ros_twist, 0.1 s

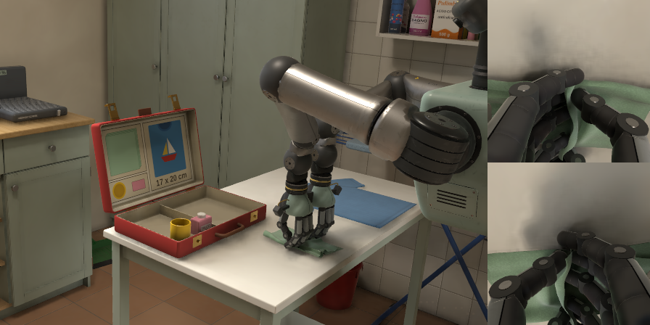R 482 -117 18, -1 4 -100, -100 9 1, 2, tips 0 -10 143, 23 -2 144, 0 9 146, -23 -1 145. L 492 -22 19, -1 -4 -100, 100 -8 -1, 1, tips 0 11 144, 23 5 144, 0 -7 147, -23 -2 145. Base. Camera -255 1223 662, 58 -77 -28, -79 -61 6

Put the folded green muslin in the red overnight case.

right_twist: {linear: {x: 0.000, y: 0.000, z: 0.000}, angular: {x: 0.00, y: 0.00, z: 0.00}}
right_gripper: {position: 0.000}
right_thumb: {thumb_x: 0.000, thumb_y: 0.000, thumb_z: 0.000}
right_index: {index_x: 0.000, index_y: 0.000, index_z: 0.000}
right_middle: {middle_x: 0.000, middle_y: 0.000, middle_z: 0.000}
right_ring: {ring_x: 0.000, ring_y: 0.000, ring_z: 0.000}
left_twist: {linear: {x: -0.007, y: 0.002, z: 0.006}, angular: {x: 0.00, y: 0.00, z: 0.00}}
left_gripper: {position: 0.000}
left_thumb: {thumb_x: 0.000, thumb_y: 0.000, thumb_z: 0.000}
left_index: {index_x: 0.000, index_y: 0.000, index_z: 0.000}
left_middle: {middle_x: 0.000, middle_y: 0.000, middle_z: 0.000}
left_ring: {ring_x: 0.000, ring_y: 0.000, ring_z: 0.000}
cmd_vel: {linear: {x: 0.000, y: 0.000}, angular: {z: 0.00}}
